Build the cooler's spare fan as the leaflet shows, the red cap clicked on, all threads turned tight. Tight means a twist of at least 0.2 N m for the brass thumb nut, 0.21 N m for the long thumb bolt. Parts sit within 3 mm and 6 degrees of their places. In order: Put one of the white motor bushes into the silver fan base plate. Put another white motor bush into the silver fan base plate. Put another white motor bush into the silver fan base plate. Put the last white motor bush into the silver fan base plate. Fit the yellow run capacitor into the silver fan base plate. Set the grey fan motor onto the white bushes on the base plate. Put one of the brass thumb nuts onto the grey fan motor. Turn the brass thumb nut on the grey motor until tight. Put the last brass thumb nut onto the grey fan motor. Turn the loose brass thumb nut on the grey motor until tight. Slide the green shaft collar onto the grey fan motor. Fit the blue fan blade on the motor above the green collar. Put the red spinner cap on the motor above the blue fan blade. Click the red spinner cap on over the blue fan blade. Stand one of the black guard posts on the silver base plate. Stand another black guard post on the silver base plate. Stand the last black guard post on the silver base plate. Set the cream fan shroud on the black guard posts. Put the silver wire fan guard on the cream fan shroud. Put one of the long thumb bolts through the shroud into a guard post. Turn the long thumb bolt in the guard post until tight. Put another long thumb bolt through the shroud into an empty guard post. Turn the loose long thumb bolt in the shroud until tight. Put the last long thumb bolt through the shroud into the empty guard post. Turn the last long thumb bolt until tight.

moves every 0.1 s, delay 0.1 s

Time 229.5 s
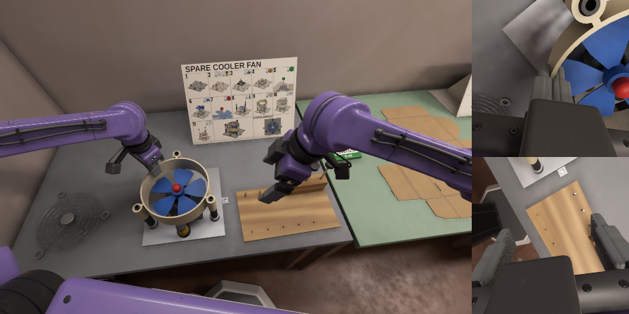C554 R514611308463593506516500599094e611577276 L435642332501600500580499440005e377559277 E508554

hold
hold
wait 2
L500500499500500500511
hold
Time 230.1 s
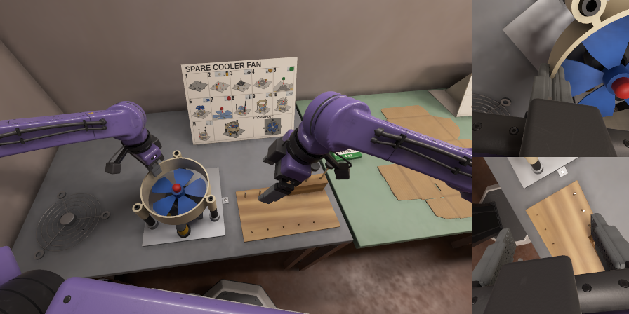C554 R514611308463593506516500599094e611577276 L435642332501600500580499440005e377559277 E508554

hold
hold
L501498500
L501488500
L499474500500499500500
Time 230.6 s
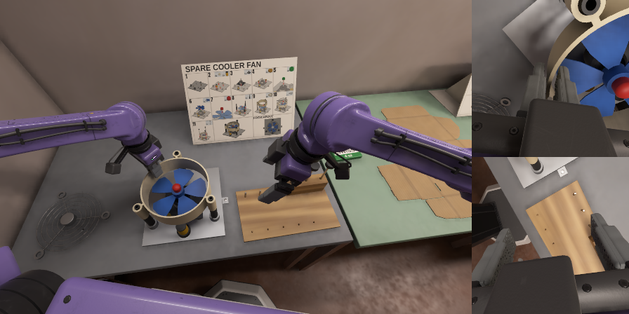C554 R514611308463593506516500599094e611578276 L435642331501600500580499440016e377559277 E508554

L493459497500495500500
L484453494500491500538
L468465488500486500500
L453485482499482500500
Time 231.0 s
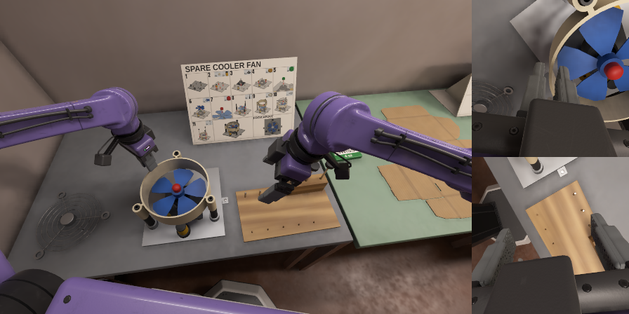C554 R514611308463593506516500599094e611577275 L433630331501600501583500444027e374557272 E508554

L444507479499479500500
L442520478499477500500
L444528478499476501500e492579449
L445530478499474501500
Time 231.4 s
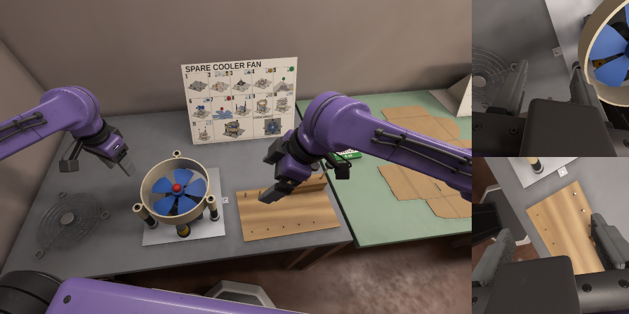C554 R514611308463593506516500599094e611578276 L415628324502600501594499465054e366576255 E508554

L444531478499474502500
L443530478499473502500
L442530478499474502500
L442530478499475501500e515530464
